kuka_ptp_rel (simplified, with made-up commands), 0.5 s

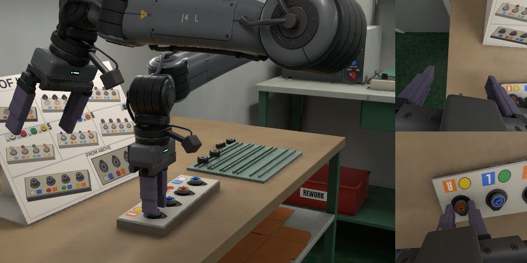R joints 11 -3 -64 71 -37 -77 94, 233 115 46, 0 0 -100, 10 -100 0, 26. L joints -34 13 0 133 0 -74 0, 326 295 228, 42 11 -90, -12 -98 -18, 94. Torso joints 692. Base. Camera -308 916 430, 47 -85 -24, -87 -49 0

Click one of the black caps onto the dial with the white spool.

R: PTP_REL {A1 -5.78, A2 5.55, A3 9.95, A4 12.04, A5 -6.38, A6 -5.84, A7 -2.10}
R: GRIP(41.1)
